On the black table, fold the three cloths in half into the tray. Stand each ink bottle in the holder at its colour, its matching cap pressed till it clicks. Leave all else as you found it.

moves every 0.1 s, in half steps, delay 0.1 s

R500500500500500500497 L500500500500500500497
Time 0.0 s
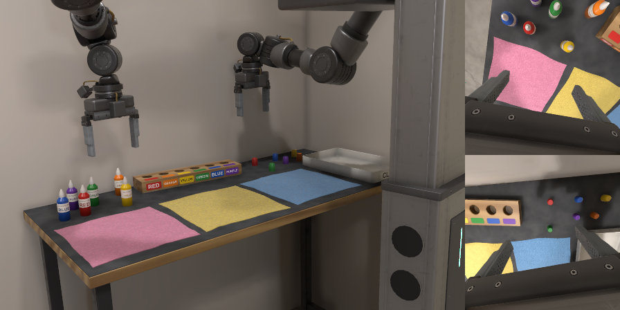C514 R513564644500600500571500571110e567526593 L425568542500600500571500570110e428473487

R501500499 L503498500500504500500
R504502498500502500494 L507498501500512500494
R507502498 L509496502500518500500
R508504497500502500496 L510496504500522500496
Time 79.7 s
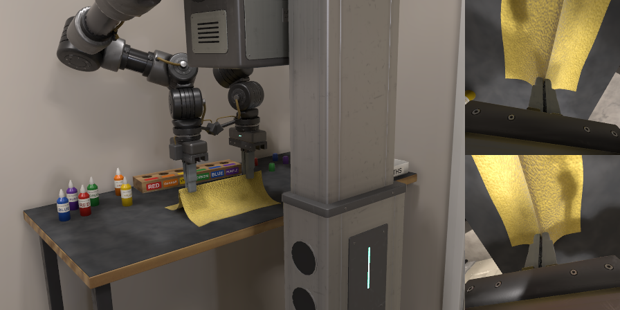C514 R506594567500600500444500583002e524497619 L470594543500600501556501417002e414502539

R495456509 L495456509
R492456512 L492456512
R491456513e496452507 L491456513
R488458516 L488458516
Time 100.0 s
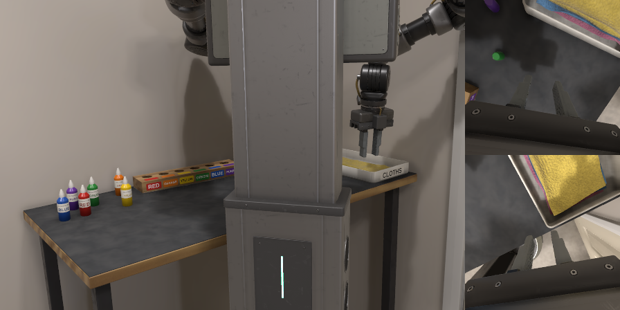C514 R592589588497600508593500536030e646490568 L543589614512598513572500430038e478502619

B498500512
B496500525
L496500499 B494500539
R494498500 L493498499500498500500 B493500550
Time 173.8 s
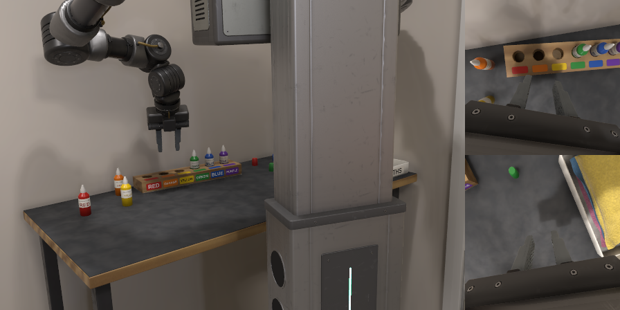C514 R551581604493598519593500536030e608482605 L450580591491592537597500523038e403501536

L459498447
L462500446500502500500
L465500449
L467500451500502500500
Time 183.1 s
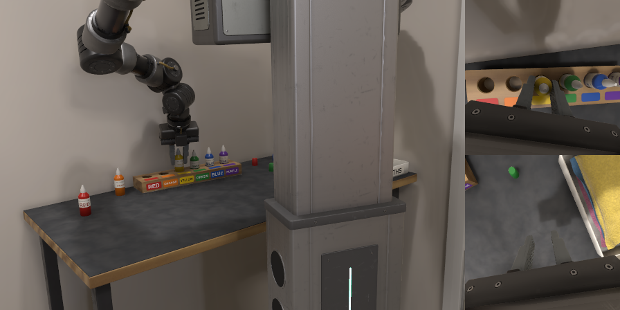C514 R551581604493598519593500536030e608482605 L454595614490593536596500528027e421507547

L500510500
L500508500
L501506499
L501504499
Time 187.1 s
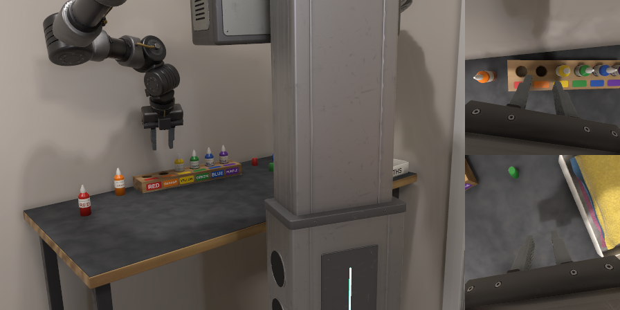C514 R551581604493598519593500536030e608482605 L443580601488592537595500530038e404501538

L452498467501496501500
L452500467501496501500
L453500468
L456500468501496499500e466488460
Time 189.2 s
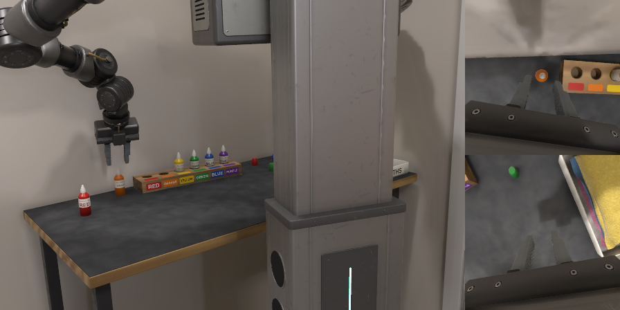C514 R551581604493598519593500536030e608482605 L415587584485591538593500537038e386500513

L496542510e512514508
L498542509
L497538506
L499534504
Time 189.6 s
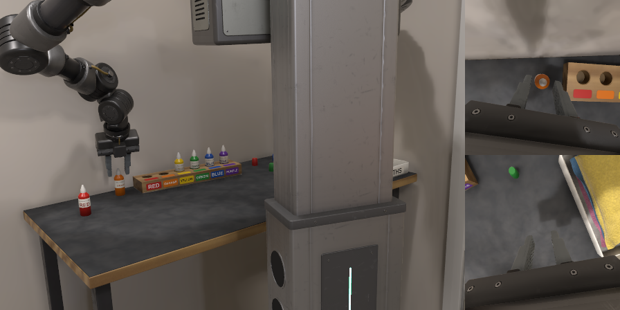C514 R551581604493598519593500536030e608482605 L415595587485591538593500537038e389504515

L499528501
L501520501
L500510500
hold
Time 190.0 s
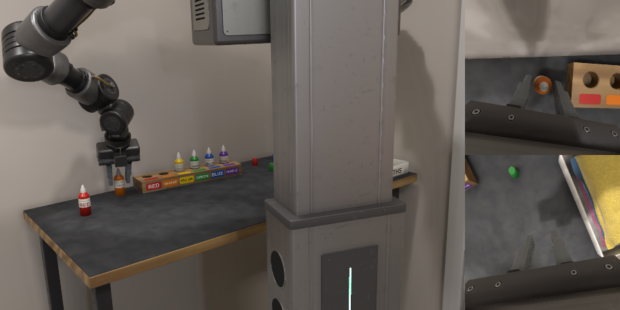C514 R551581604493598519593500536030e608482605 L414601587485591538593500537038e391507515

hold
L500500500500500500496
hold
L500500500500500500496
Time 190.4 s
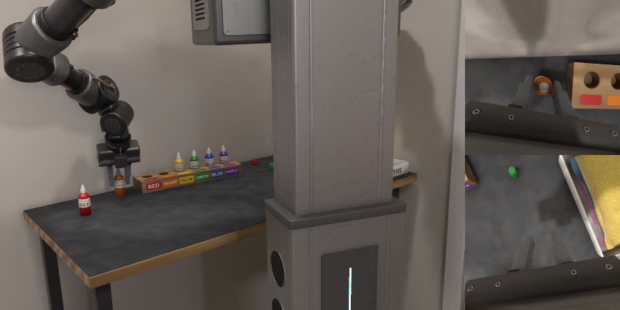C514 R551581604493598519593500536030e608482605 L414602587485591538593500536034e391507515

hold
L500498500501500501496
hold
L500500500500500500496
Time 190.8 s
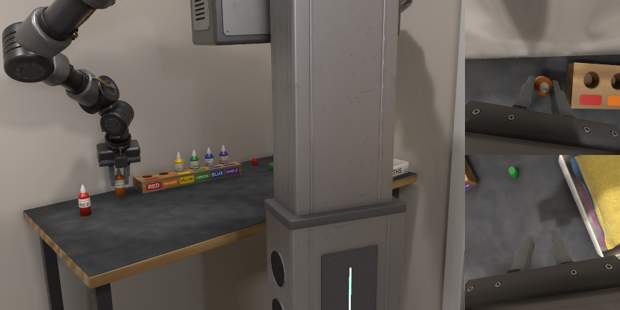C514 R551581604493598519593500536030e608482605 L414602587485591538593500537027e391507515

hold
hold
hold
L500488500
L500478500
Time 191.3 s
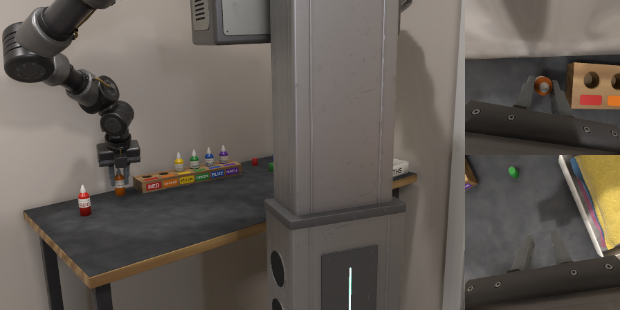C514 R551581604493598519593500536030e608482605 L414602587485591538593500537027e391507515

L500470500
L501468499
L501466499
L501462501
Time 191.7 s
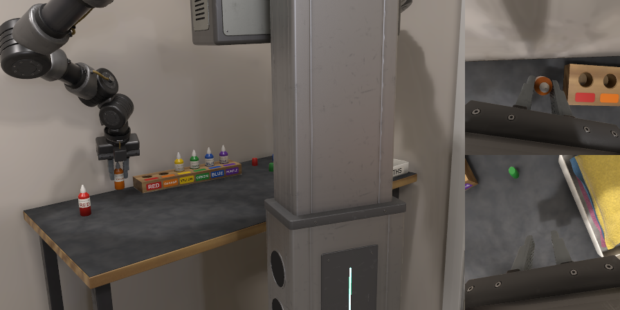C514 R551581604493598519593500536030e608482605 L414596587485591538593500536027e390505515

L509460508
L518458513e501480523
L528466520
L535474524
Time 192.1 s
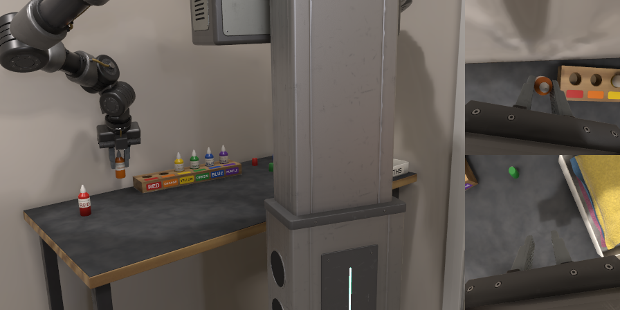C514 R551581604493598519593500536030e608482605 L416588589485591538593500537027e389501516

L541486529500502500500
L542494531500504500500
L544500529
L547502532500502500500
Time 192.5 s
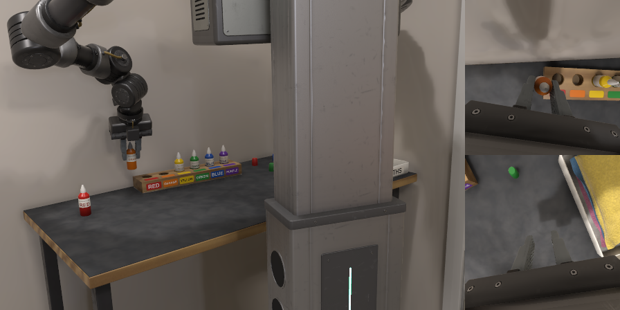C514 R551581604493598519593500536030e608482605 L424585594486591538594500535027e393501524

L545502533500502500500
L545500533500502500500e536502541
L545500533500502500500e536500541
L544502532
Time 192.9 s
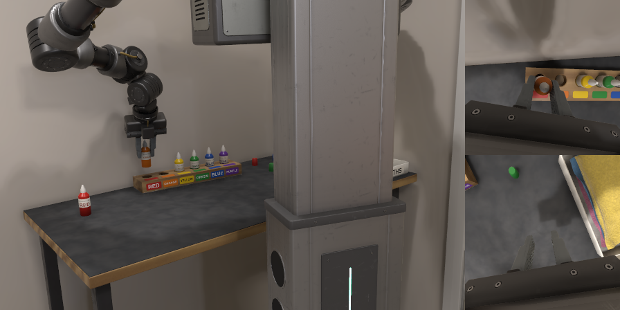C514 R551581604493598519593500536030e608482605 L433585601486591538594500534027e400503532

L538504524
L529504519
L519510512
L512518508
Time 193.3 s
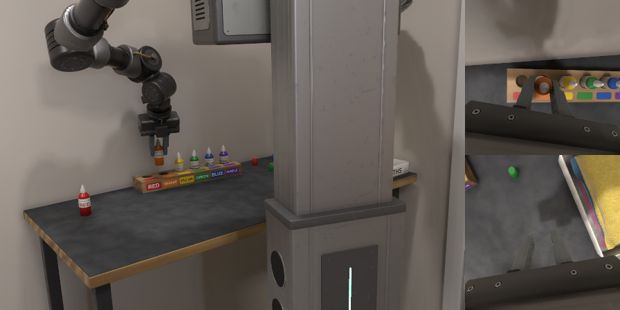C514 R551581604493598519593500536030e608482605 L441586606486591538594500533027e407504538

L506526503
L503526503
L501516501
hold
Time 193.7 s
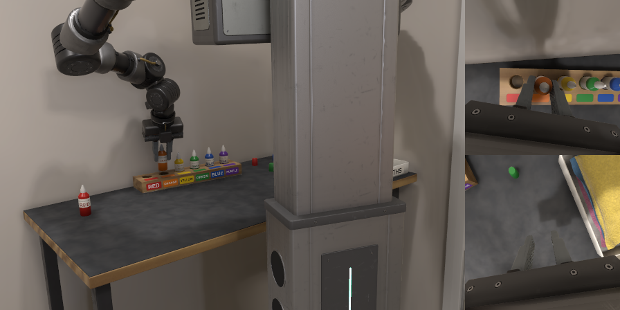C514 R551581604493598519593500536030e608482605 L443591608486591538594500533027e410507538

hold
hold
L499500499
L499504499
L499506499
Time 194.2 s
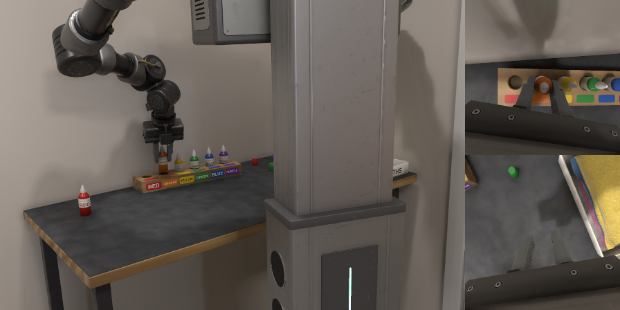C514 R551581604493598519593500536030e608482605 L443591608486591538594500533027e410507538

L501508499
L501510499
L500510500
L500510500
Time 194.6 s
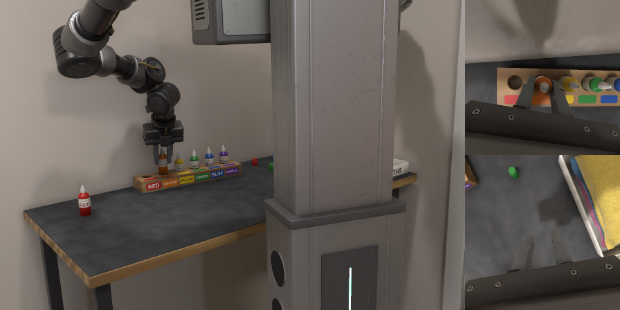C514 R551581604493598519593500536030e608482605 L443593607486591538594500533027e410508538

L500510500
L500510500
L500510500
L501510499
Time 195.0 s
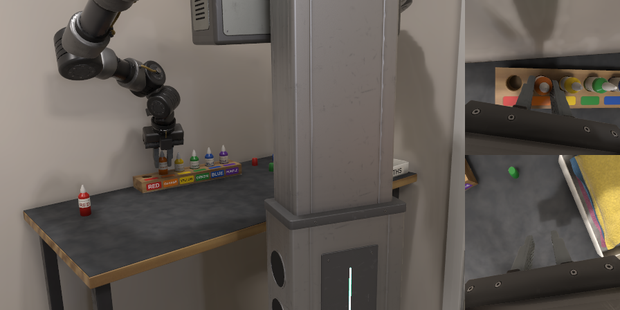C514 R551581604493598519593500536030e608482605 L443595608486591538594500533027e411509538

L501510499
L500508500
L500508500
L500506500
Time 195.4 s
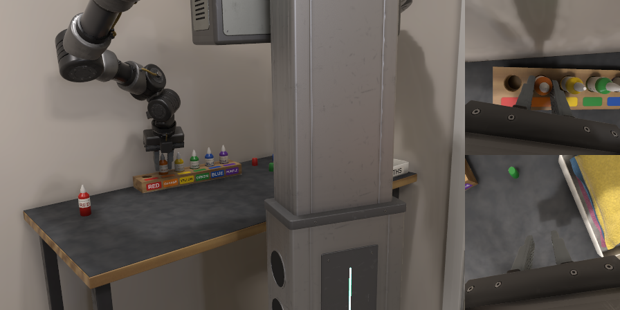C514 R551581604493598519593500536030e608482605 L443597608486591538594500533027e411510538

L500504500
L500504500
hold
L499504499
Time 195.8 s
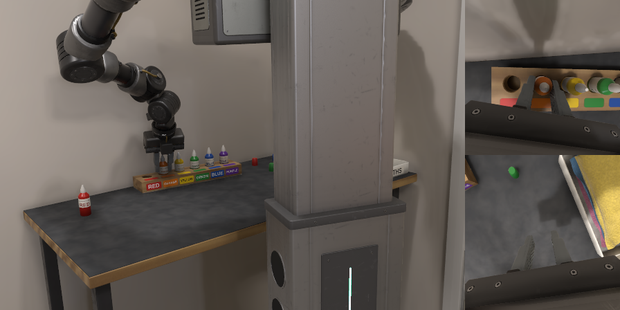C514 R551581604493598519593500536030e608482605 L443598608486591538594500533027e412511537

hold
L500500500
hold
hold
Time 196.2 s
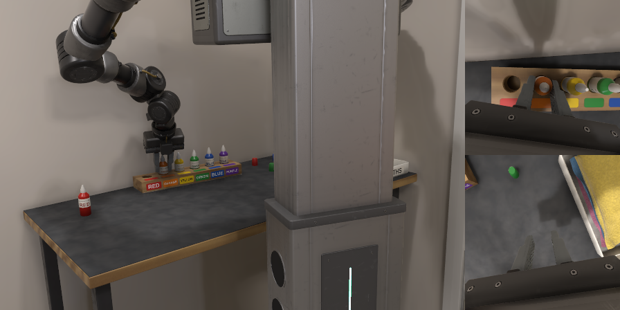C514 R551581604493598519593500536030e608482605 L443598608487591539594500533027e412511537

hold
hold
hold
L500500500500500500511
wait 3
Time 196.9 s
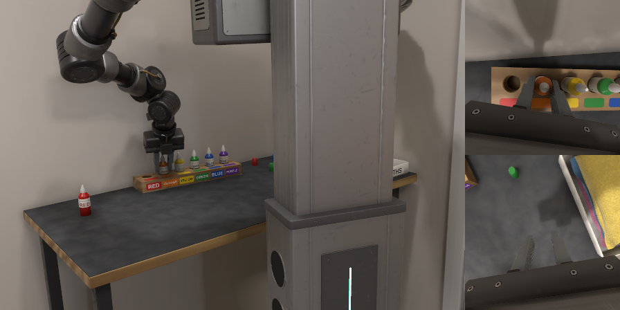C514 R551581604493598519593500536030e608482605 L443598608486591538594500533027e412511537

hold
hold
L501490496
L502480491
L502474489
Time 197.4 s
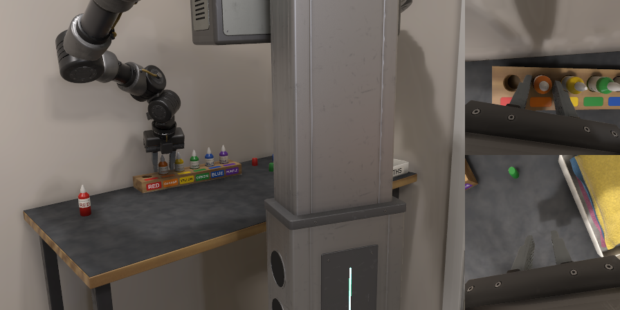C514 R551581604493598519593500536030e608482605 L443597607486591538594500533038e412510537

L505470486
L506466484
L506462484
L505462483
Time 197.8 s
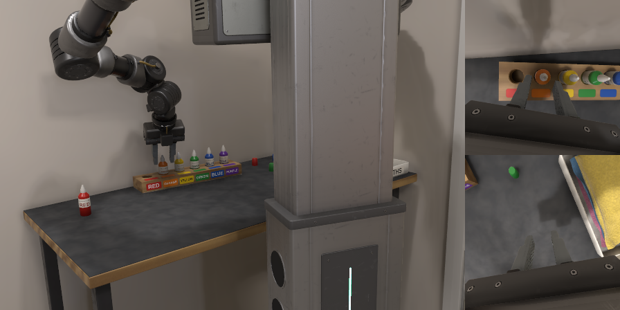C514 R551581604493598519593500536030e608482605 L444591604487591539594500533038e409509536

L503462481
L496470475
L486476468500502500500
L473482459e465484473
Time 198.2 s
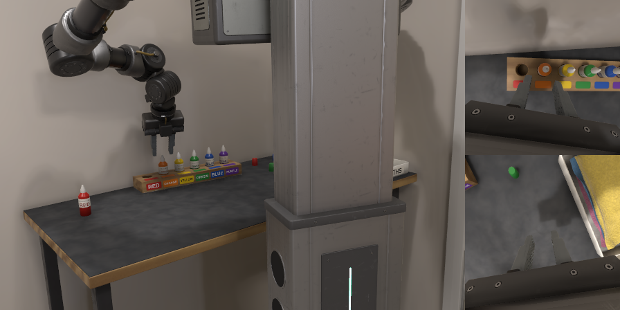C514 R551581604493598519593500536030e608482605 L444584599486591539594500533038e406507535

L465486452
L457488447
L455490443500502500500
L456492444
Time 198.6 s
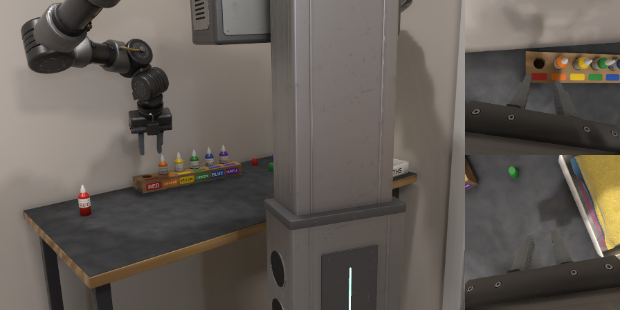C514 R551581604493598519593500536030e608482605 L436581589487591539595500532038e398504528

L459496447
L464500448497502500500
L464500448
L462500446500502500500
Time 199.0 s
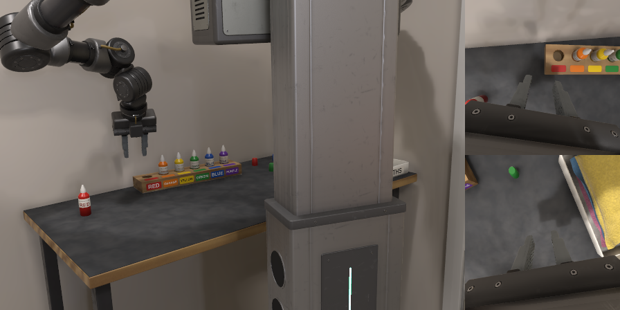C514 R551581604493598519593500536030e608482605 L428580578487591538595500531038e389502516

L462498446
L462498446500502500500e468478441
L465500449e471476443
L467500451500502500500
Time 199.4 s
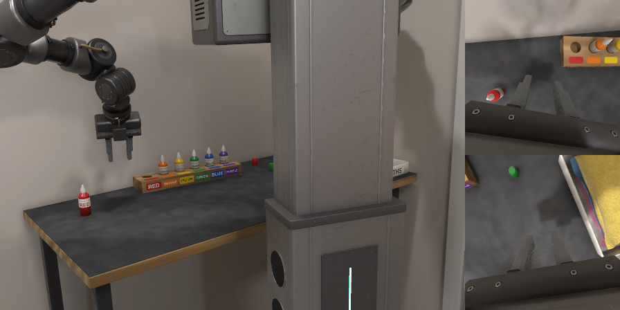C514 R551581604493598519593500536030e608482605 L420579567488591539595500530038e382499503

L467500451
L468500452
L468500455500502500500
L471502457
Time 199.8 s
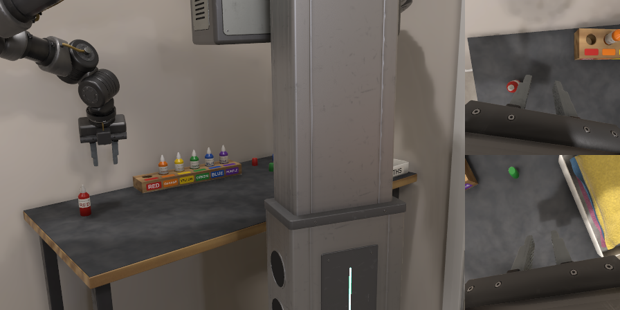C514 R551581604493598519593500536030e608482605 L413579557488591539596500529038e377494491

L470504459
L474506463
L474506466
L479506467
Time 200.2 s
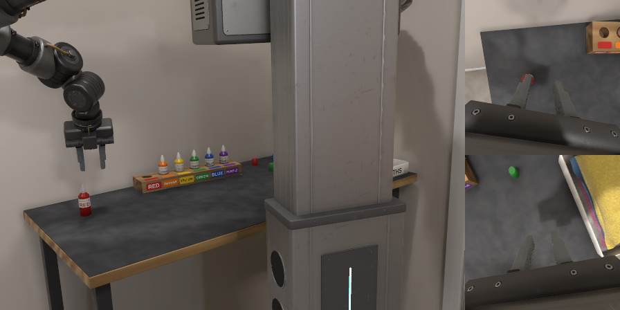C514 R551581604493598519593500536030e608482605 L408580549488591539596500528038e375490480

L480506471
L483506477500502500500
L485506478
hold
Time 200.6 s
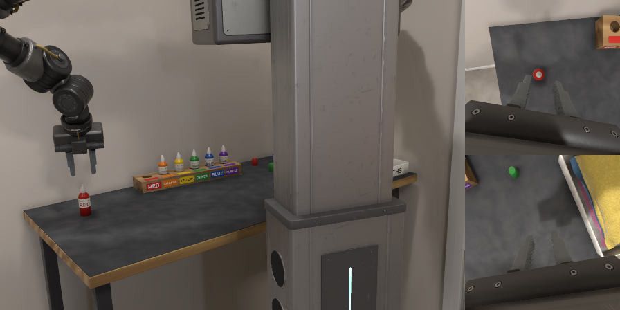C514 R551581604493598519593500536030e608482605 L403582543488591539596500528038e374487474

hold
L500500500
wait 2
L499506501
L497514506
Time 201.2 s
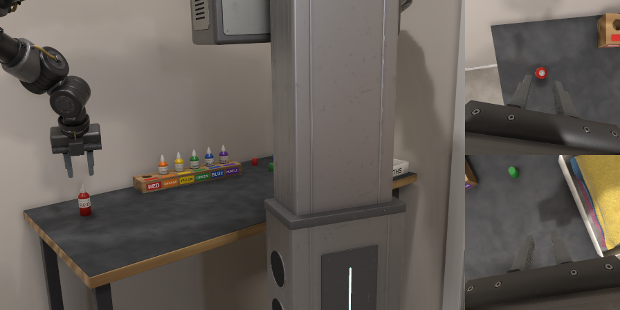C514 R551581604493598519593500536030e608482605 L403582542488591539596500528038e373487472

L499524510
L498530511500498500500
L498536514
L496540513
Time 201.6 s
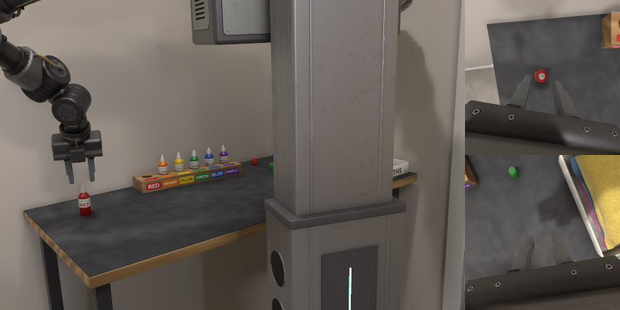C514 R551581604493598519593500536030e608482605 L402587544488591539596500528038e374490474

L498542511
L496542507
L497540506
L499536504e506518514
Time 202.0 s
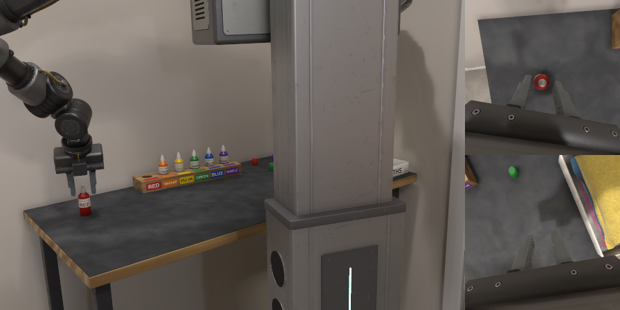C514 R551581604493598519593500536030e608482605 L401596547488591539596500528038e376495476

L500528506501500499500
L499518504
L500510500
L501504499
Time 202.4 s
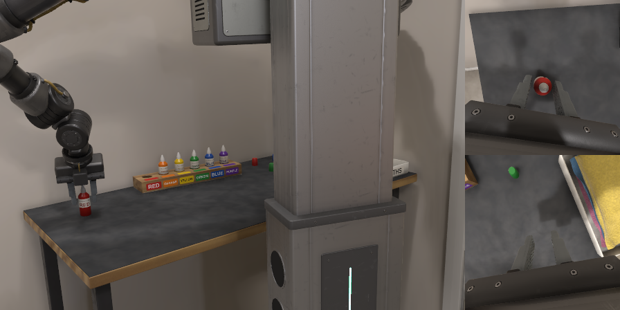C514 R551581604493598519593500536030e608482605 L401602548489591539596500528038e377498478

hold
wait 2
L500500500500500500496
hold
hold
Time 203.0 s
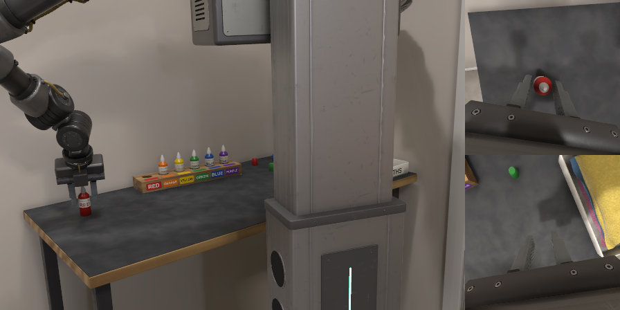C514 R551581604493598519593500536030e608482605 L401602547489591539596500528038e378499478

L500498500500500500496
hold
L500500500500500500496
hold
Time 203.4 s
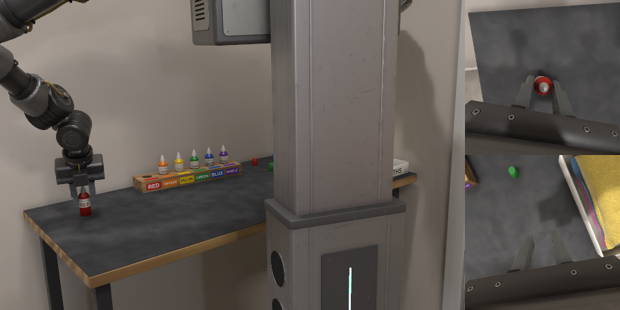C514 R551581604493598519593500536030e608482605 L401602547489591539596500528030e378499478

L500500500500500500496
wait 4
L500490500
L500478500
L501468501
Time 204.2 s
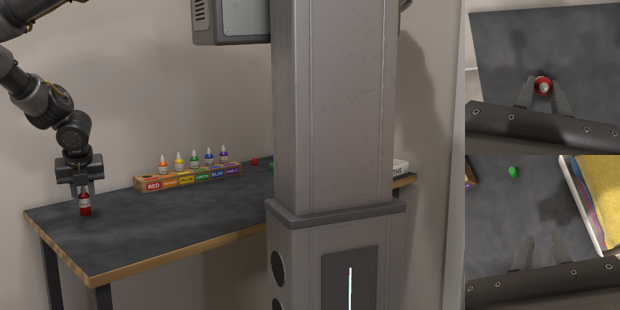C514 R551581604493598519593500536030e608482605 L401601547489591539596500528027e377498478

L501466499
L500464500
L500466503
L506464511
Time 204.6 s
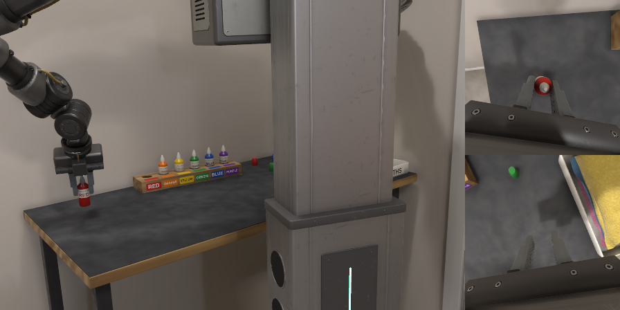C514 R551581604493598519593500536030e608482605 L401594547489591539596499528027e376495477

L514464521
L520466535
L525472544500498500500
L525482547
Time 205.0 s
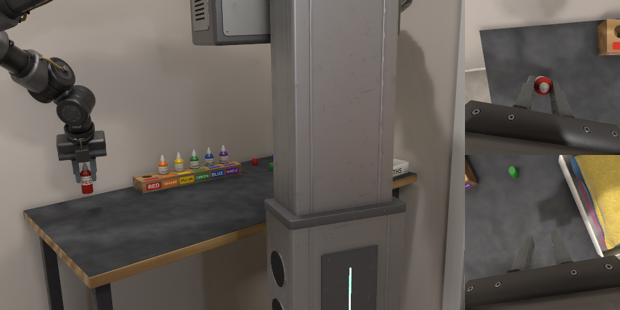C514 R551581604493598519593500536030e608482605 L404587551489591539596499528027e375493479

L526492548499498501500
L526498546499496501500
L529500551500496500500
L529500551500496500500e518514560
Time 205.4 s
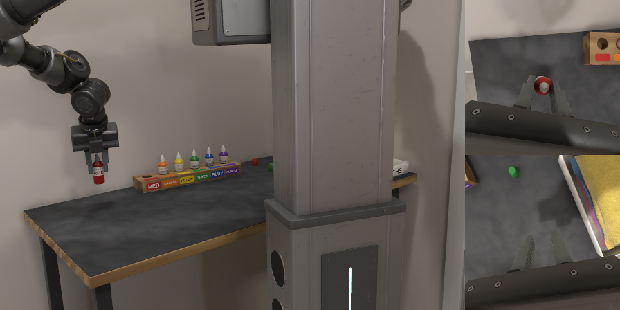C514 R551581604493598519593500536030e608482605 L409585561488591539595500530027e378497490

L531500552500496500500
L532500554500496500500
L532500554500496500500
L531500555500496500500
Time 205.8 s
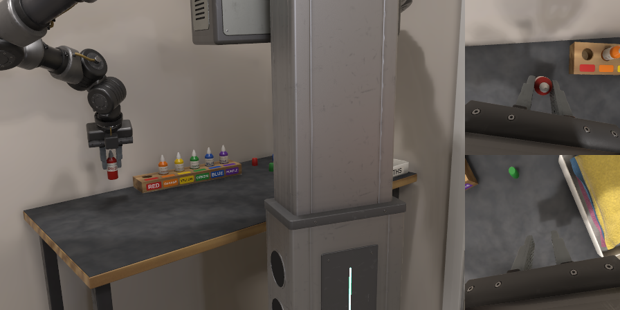C514 R551581604493598519593500536030e608482605 L415585572487591538594500533027e382500502

L531502552
L531500555500498500500
L532498557
L532500554500498500500
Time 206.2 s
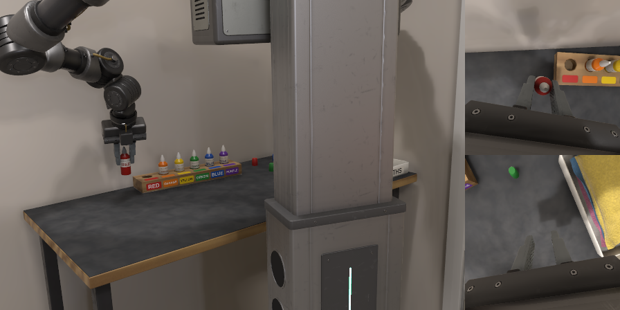C514 R551581604493598519593500536030e608482605 L422585584486591538594500535027e389504514

L531500552
L528500547
L524502541
L520502532501498501500
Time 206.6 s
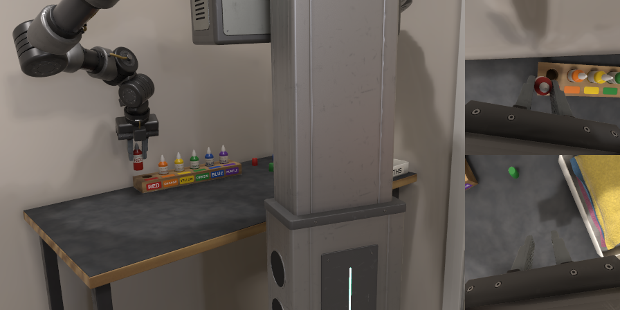C514 R551581604493598519593500536030e608482605 L428585595486592538593500536027e396506524

L514502523
L508510515e512498516
L506518511e510502512
L503524506
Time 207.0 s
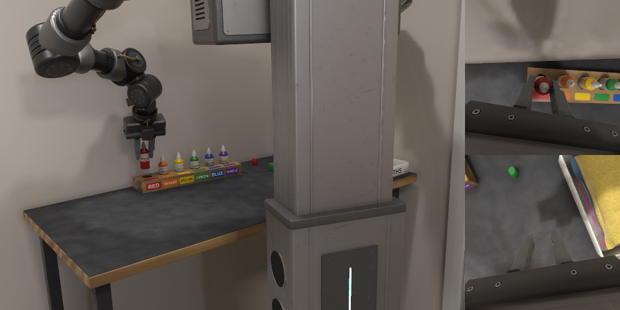C514 R551581604493598519593500536030e608482605 L431587600485591538593500537027e400506529

L503526503
L501518501
hold
hold
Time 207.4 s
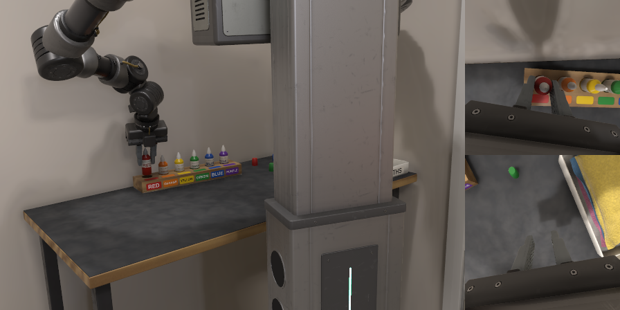C514 R551581604493598519593500536030e608482605 L432591601485591538593500537027e402508529

hold
L500500500
L500502500
L500506500
L501508499
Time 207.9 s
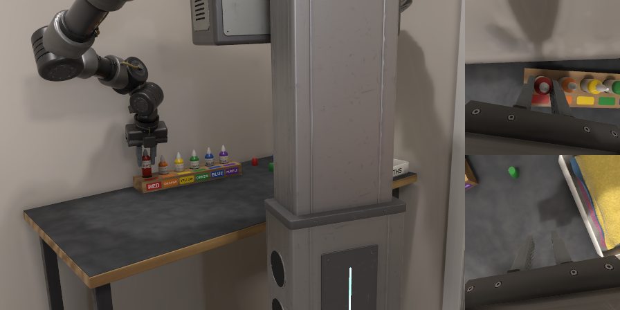C514 R551581604493598519593500536030e608482605 L432592601485591538593500537027e402508529

L501510499
L500510500
L500510500
L500510500
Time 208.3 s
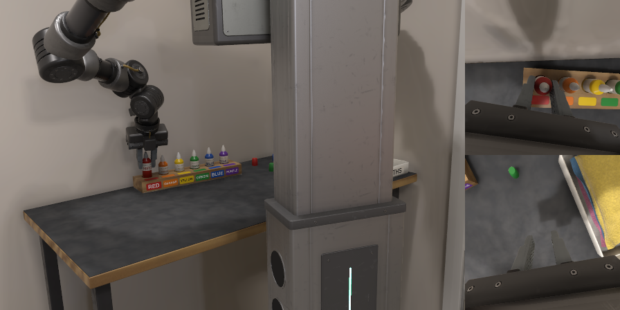C514 R551581604493598519593500536030e608482605 L432594601485591538593500537027e402509529

L500510500
L500510500
L500510500
L500508500
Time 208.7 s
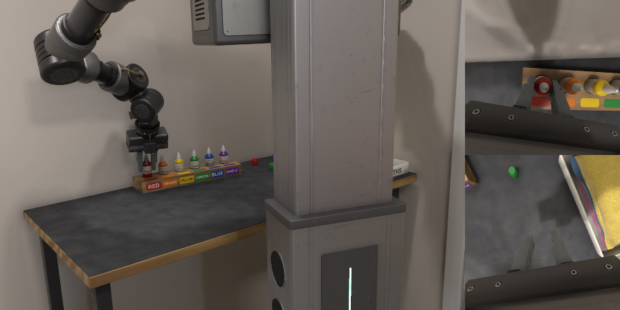C514 R551581604493598519593500536030e608482605 L432596601485591538593500537027e403510529

L500508500
L500506500
L500504500
L500504500
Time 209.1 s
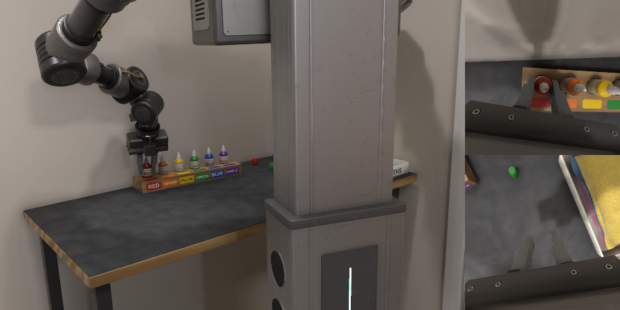C514 R551581604493598519593500536030e608482605 L432598601485591538593500537027e404511529

L501504499
L501504499
L500504500
hold
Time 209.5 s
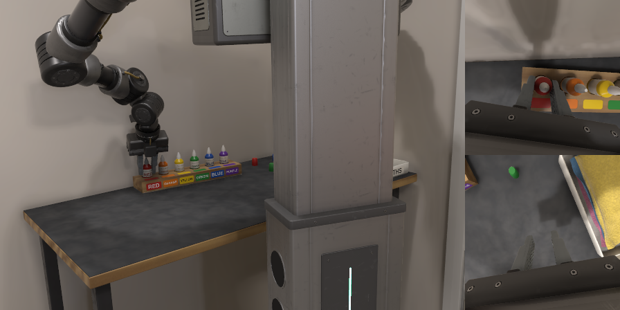C514 R551581604493598519593500536030e608482605 L432598601485591538593500537027e404511529

L500500500
hold
hold
hold
